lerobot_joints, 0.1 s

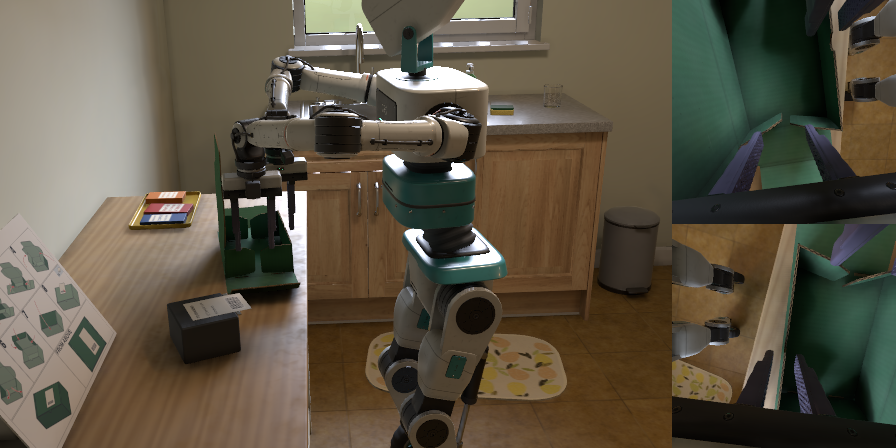R joints 102 18 -105 103 99 -77 -7, 401 -31 69, 0 0 -100, 100 0 0, 32. L joints 102 29 -105 94 99 -80 -27, 480 115 82, 1 -1 -100, -100 0 -1, 64. Torso joints 392. Base. Camera 562 1749 727, -15 -93 -35, -98 17 -2
{"right_j1.pos": 101.9, "right_j2.pos": 18.1, "right_j3.pos": -104.9, "right_j4.pos": 103.3, "right_j5.pos": 98.8, "right_j6.pos": -76.7, "right_j7.pos": -7.4, "right_grip.pos": 25, "left_j1.pos": 101.7, "left_j2.pos": 28.5, "left_j3.pos": -104.8, "left_j4.pos": 94.0, "left_j5.pos": 99.2, "left_j6.pos": -79.7, "left_j7.pos": -26.7, "left_grip.pos": 50, "t1.pos": 391.6, "forward.pos": 0.0, "left.pos": 0.0, "turn_left.pos": 0.0}

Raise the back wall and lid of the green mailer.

{"right_j1.pos": 104.6, "right_j2.pos": 24.8, "right_j3.pos": -102.8, "right_j4.pos": 104.7, "right_j5.pos": 101.1, "right_j6.pos": -78.6, "right_j7.pos": -10.1, "right_grip.pos": 57, "left_j1.pos": 100.6, "left_j2.pos": 28.1, "left_j3.pos": -105.5, "left_j4.pos": 93.2, "left_j5.pos": 98.9, "left_j6.pos": -79.2, "left_j7.pos": -27.1, "left_grip.pos": 50, "t1.pos": 392.1, "forward.pos": 0.0, "left.pos": 0.0, "turn_left.pos": 0.0}
